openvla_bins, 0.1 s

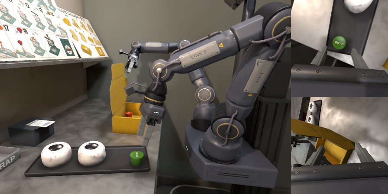R -113 -136 1060, -24 86 -45, -38 34 86, 80. L -10 132 576, -28 94 18, -22 -24 94, 62. Base. Camera 365, 3 -97 -24

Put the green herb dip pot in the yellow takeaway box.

128 128 128 128 128 128 186 124 139 130 128 128 128 143 128 128 128
